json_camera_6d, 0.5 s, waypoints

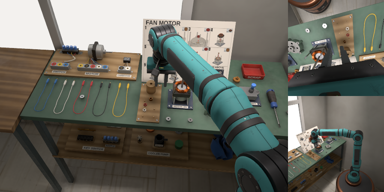R 69 -53 1023, 2 67 75, -100 -5 7, 26. Camera 882, -1 -67 -75
{"arm": {"position": [0.069, -0.053, 1.023], "rotation": [-0.087, 0.744, -0.662, -0.996, -0.052, 0.072], "gripper": 0.026}}

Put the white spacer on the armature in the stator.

{"arm": {"position": [0.002, 0.042, 1.083], "rotation": [-0.088, 0.743, -0.664, -0.996, -0.056, 0.069], "gripper": 0.026}}
